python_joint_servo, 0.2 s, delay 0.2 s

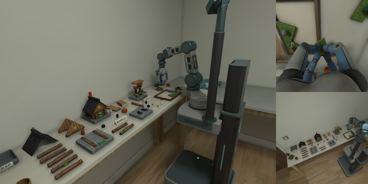R joints 52 -43 6 110 0 64 36, 498 -183 96, 0 0 -100, 70 -71 1, 14, tips 0 -16 157, 17 0 157, 0 17 157, -17 0 157. Torso joints 532. Base. Camera -292 1153 562, 60 -73 -34, -78 -62 -4
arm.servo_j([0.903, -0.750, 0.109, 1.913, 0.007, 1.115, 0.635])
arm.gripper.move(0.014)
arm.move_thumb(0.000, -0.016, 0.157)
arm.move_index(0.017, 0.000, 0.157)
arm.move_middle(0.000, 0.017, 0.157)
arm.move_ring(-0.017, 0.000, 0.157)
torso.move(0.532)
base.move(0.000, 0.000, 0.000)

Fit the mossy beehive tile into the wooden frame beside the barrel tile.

arm.servo_j([0.914, -0.749, 0.019, 2.156, 0.005, 0.965, 0.958])
arm.gripper.move(0.001)
arm.move_thumb(0.000, -0.006, 0.152)
arm.move_index(0.001, 0.000, 0.148)
arm.move_middle(0.000, 0.000, 0.148)
arm.move_ring(-0.001, 0.000, 0.148)
